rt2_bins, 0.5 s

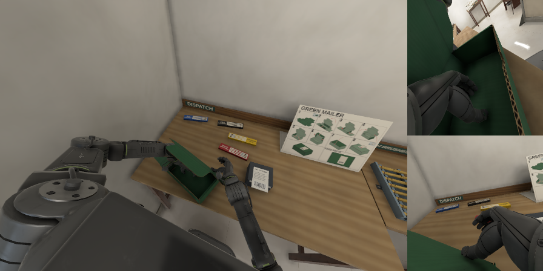R 447 104 128, 21 76 -61, 97 -24 4, 49, tips 13 9 105, 18 71 106, 3 71 105, -10 71 103, -23 73 92. L 393 237 15, -3 -1 -100, -19 98 0, 42, tips 14 -12 104, 18 -67 105, 3 -65 105, -10 -69 102, -23 -70 92. Base. Head 24 49. Camera 121 31 731, 60 26 -76, 40 -92 0

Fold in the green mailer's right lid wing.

0 126 122 125 128 128 128 72 127 126 127 128 128 128 128 128 128 128 128 128 128 128 128 128 128 128 128 128 128 117 128 128 128 128 128 128 128 128 128 128 128 128 128 128 128 128 128 128 128 128
